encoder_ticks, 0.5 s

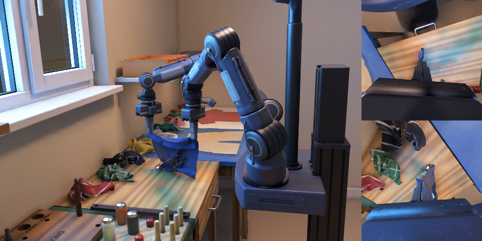R joints -12 46 7 66 -25 75 -115, 574 -107 952, 0 0 -100, -64 -77 0, 2. L joints -39 32 6 102 -20 61 35, 356 -35 952, 0 0 -100, 37 93 1, 2. Torso joints 468. Base. Camera 41 1355 1353, 25 -94 -23, -97 -25 -4
1914,2574,2131,2804,1759,2905,741,2,1602,2418,2111,3212,1819,2745,2446,2,468,0,0,2048

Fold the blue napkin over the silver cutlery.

1906,2560,2135,2784,1763,2941,737,6,1599,2395,2116,3191,1828,2788,2436,0,468,0,0,2048
